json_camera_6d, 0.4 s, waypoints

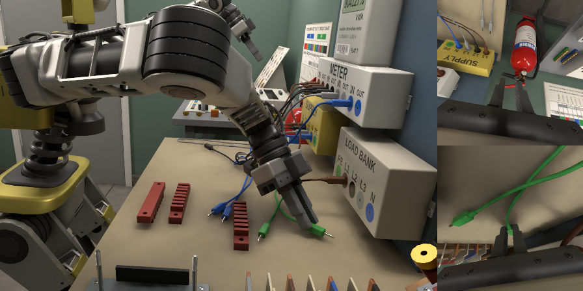R 158 133 592, 44 88 -16, 68 -21 70, 12. L 127 -283 1062, 61 76 24, 4 -32 95, 21. Base. Camera 334, 4 -95 -32
{"right": {"position": [0.158, 0.133, 0.592], "rotation": [-0.586, 0.418, 0.695, 0.683, -0.207, 0.700], "gripper": 0.012}, "left": {"position": [0.127, -0.283, 1.062], "rotation": [-0.795, 0.564, 0.225, 0.038, -0.324, 0.945], "gripper": 0.021}, "base": [0.000, 0.000, 0.000]}

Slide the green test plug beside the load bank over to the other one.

{"right": {"position": [0.135, 0.133, 0.589], "rotation": [-0.406, 0.379, 0.832, 0.869, -0.123, 0.480], "gripper": 0.001}, "left": {"position": [0.127, -0.283, 1.061], "rotation": [-0.804, 0.553, 0.218, 0.037, -0.319, 0.947], "gripper": 0.021}, "base": [0.000, 0.000, 0.000]}
